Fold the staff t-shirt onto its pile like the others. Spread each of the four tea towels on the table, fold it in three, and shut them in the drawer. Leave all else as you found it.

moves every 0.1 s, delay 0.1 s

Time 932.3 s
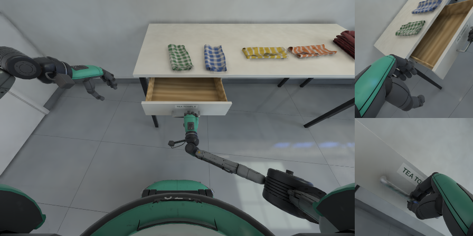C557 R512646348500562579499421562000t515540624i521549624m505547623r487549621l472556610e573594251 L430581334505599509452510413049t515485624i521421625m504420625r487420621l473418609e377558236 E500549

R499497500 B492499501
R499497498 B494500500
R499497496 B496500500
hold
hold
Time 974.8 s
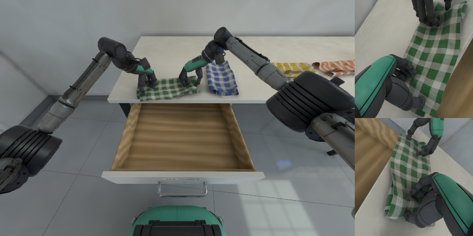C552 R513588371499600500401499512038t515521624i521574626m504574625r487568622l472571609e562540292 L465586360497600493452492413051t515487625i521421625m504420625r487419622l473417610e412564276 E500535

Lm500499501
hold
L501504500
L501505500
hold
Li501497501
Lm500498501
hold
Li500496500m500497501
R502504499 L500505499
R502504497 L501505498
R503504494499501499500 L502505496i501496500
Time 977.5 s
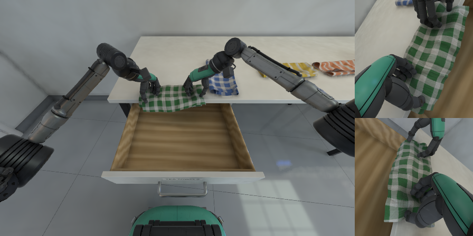C552 R518588353499600501402499521038t514521624i521573625m504573625r487568622l472571609e590547281 L470586348496600494445493417051t515487625i521420626m504421626r487419622l473417610e407566271 E500535

hold
hold
hold
hold
Li500499500m500499500
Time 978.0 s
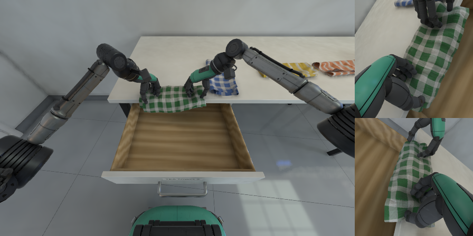C552 R518588352499600501402499522038t514521624i521573625m504573625r487568622l472571609e590547281 L470586347496600494445493417051t515487625i521420626m504420626r487419622l473417610e407566270 E500535

L500505499499501501500
Li500499500
Li500499500
Li500500499
hold
Lm500499500
hold
L500504499498500500500
Rr500501500
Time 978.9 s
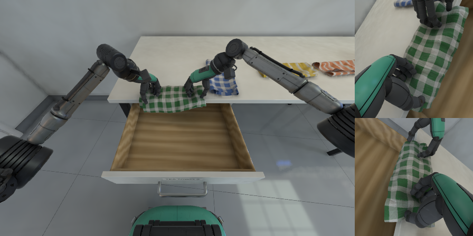C552 R518588352499600501402499522038t514521624i521573625m504573625r487568622l472571609e590547281 L470586347496600495444493417052t515487625i521420625m504420625r487419622l473417610e406566270 E500535

R500501499t501496501i500502500m500503501r500505500l500504500 Li500500501
R500495499t501492501i500507500m500507501r500511500l501508500 Lm500499501
R500486499t500490500i500510500m500510500r500512500l500515500
R501479500500502501500t500492500i500509500m500508500r500512500
R502481498502507503500l500507499
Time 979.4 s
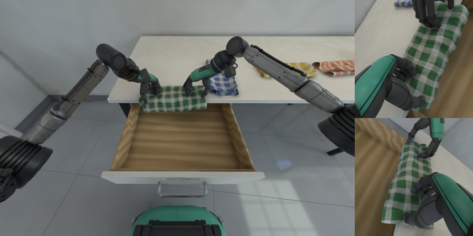C552 R518585351499600500402499522051t515514624i521579625m504580626r487577622l473579610e591546281 L470586347496600494444493417051t515487625i521420625m504420625r487419622l473417610e406566270 E500535

R503486495504513506500e521497486
R505491491504516507500l500501500e528499480 Li501499500
R507492488504517508500 Lm500498500
R507494485504516508500
R508493483505516508500
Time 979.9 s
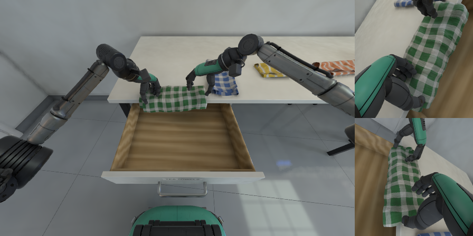C552 R520577347489599508411487544060t515509624i521584625m504584625r487585622l473587609e604545271 L470586347496600494444493417052t515487625i521420625m504420625r487419622l473417610e406566270 E500535

R508496481505517507500 Lm500498501
R508497481505517507500
R506498481504516508500
R505499482504516508500
R503501483506516507500
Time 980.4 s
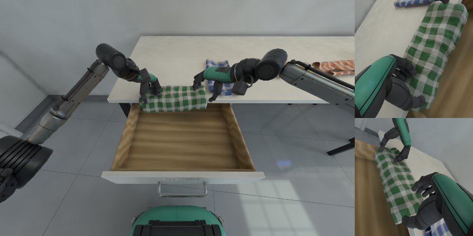C552 R524575338481596521430471566060t515509624i521585625m504584625r487585622l473587609e615544257 L470586347496600494444493417052t515487625i521420625m504420625r487419622l473417610e406566270 E500535

R501502484507516507500
R499505484509515506500
R499508484510515505500
R498510484511515505500 Lm500498501
R498512485511515505500
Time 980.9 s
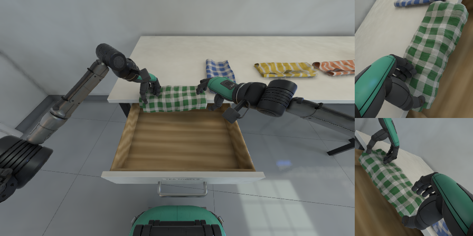C552 R524576331479590538451456575060t515509624i521585625m504584625r487585622l473587609e619547249 L470586347496600494444493417052t515487625i521420625m504420625r487419622l473417610e406566270 E500535

R497513486511514506500
R497515488511514505500 Li500500501
R497516491512515505500
R496516494512514505500
R496516501510512504500e484529499
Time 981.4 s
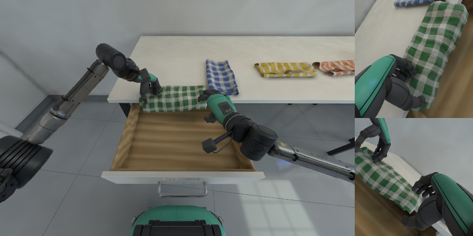C552 R523584325484577561479436574060t515509624i521585625m504584625r487585622l473587609e615563243 L470586347496600494444493417052t515487625i521420626m504420625r487419622l473417610e406566270 E500535

R496515509508509502500 Li500499500
R496513513505506501500
R497509511503503500500
R499504506
hold
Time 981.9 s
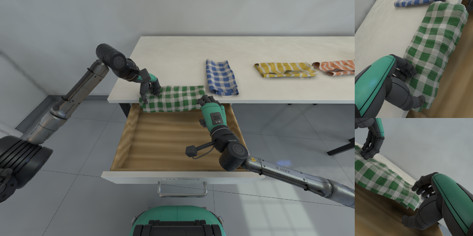C552 R522590329489570571489428569060t515509624i521585625m504584625r487585622l473587609e609571244 L470586347497600494444493417052t515487625i521420626m504420625r487419622l473417610e406566270 E500535

Li501499500
R500500501
hold
hold
Li500499500
R500500501
Li500499499
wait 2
R500502502t500495500i500505500m500506500r500506500l500502500
R500503504501500501500t500489500i500511500m500511500r500511500l500507498
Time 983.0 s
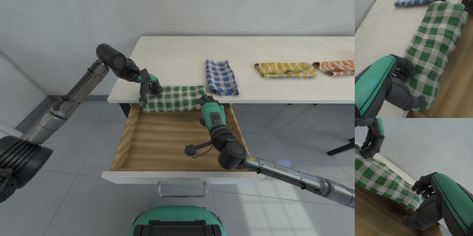C552 R522590329489570571489428569060t515509624i521585625m504584625r487585622l473587609e609571244 L470586347496600494444493417052t515487625i521420625m504420625r487419622l473417610e406566270 E500535

R500506507503500501500t500486500i500512500m500514500r500514500l500510496 Li500500501
R500508510504500501500i500509500l500509496
R500510513505500500500
R500511515505500500500
R500510515506500501500
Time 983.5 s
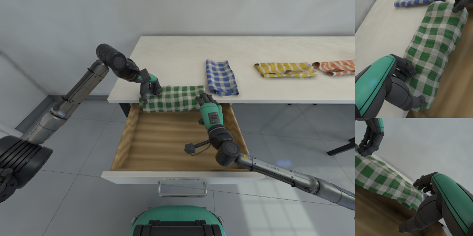C552 R522594335489565575490424564090t515494624i521599626m504599625r487600622l473597606e606574244 L470586347496600494444493417052t515487625i521420625m504420625r487419622l473417610e406566270 E500535

R500507516506500501500
R500504517505500501500 Li501499500
R500503517504500501500e494502508
R500501517 Lm501497501
R499500517
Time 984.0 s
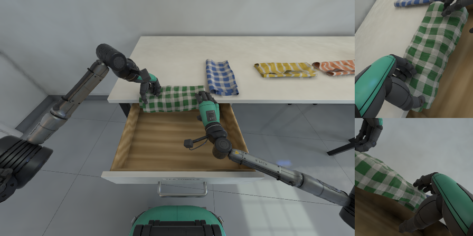C552 R521596343488558580491419558090t515494624i521599626m504599625r487600622l473597606e603576247 L470586347496600494444493417052t515487625i521420625m504420625r487419622l473417610e406566270 E500535

R498500518
R498500518
R498500517
R498500514
R498500510 Li500500501m500498501
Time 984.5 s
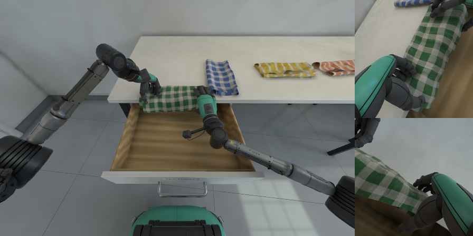C552 R520596351488558580491419558090t515494624i521599626m504599625r487600622l473597606e600577250 L470586347496600494444493417052t515487625i521420625m505420625r487419622l473417610e406566270 E500535

R499500507
hold
Li500499500
hold
Lm499498501
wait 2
Lm500497500
Li500499499
hold
R500500500
Lm500498501
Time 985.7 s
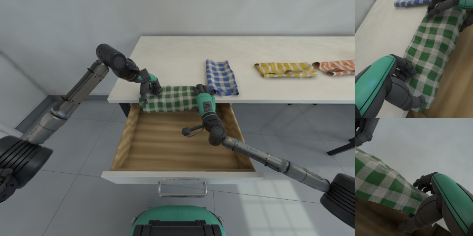C552 R520596353488558580491419558090t515494624i521599626m504599625r487600622l473597606e598578252 L470586347496600494444493417052t515487625i521419625m504419625r487419622l473417610e406566270 E500535

hold
R500500499t500506500i500495500m500495500r500496500l499494503 Li500500501
R500499498t500511500i500490500m500489500r500490500l500489503
R500498497t500511500i500489500m500488500r500489500l500488502
R501498497t500511500i500490500m500488500r500489500l500489500
R501497496t500511500i500489500m500488500r500489500
R500496496t500510500i500489500m500488500r500489500l499491499
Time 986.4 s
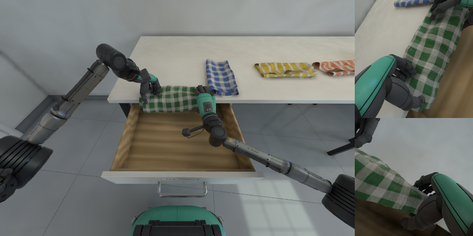C552 R520596352488558580491419558065t515507625i521587626m504586626r487588622l473582610e599577251 L470586347496600494444493417052t515487625i521420625m504419625r487419622l473417610e406566270 E500535

R500496496t500510500i500489500m500488500r500488500l499495500
R500496496t500509500i500489500m500493500r500488499l500494500
R500496495t500509500i500494500m500494500r500494499l500496500
R500496495t500504500i500495500m500495500r500496500 Li501500500
R500495495t500500499m500499499r500497500l500498500 Lm501498501
